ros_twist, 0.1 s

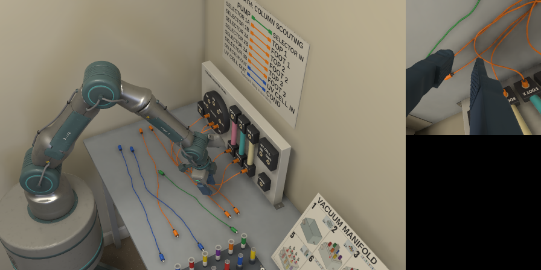R 533 -257 107, 29 2 -96, 78 58 25, 30. Base. Camera -201 -1169 1451, 44 58 -69, 79 -61 0

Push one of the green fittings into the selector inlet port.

twist: {linear: {x: -0.047, y: -0.220, z: -0.058}, angular: {x: 0.23, y: -0.06, z: -0.67}}
gripper: {position: 0.030}
cmd_vel: {linear: {x: 0.000, y: 0.000}, angular: {z: 0.00}}
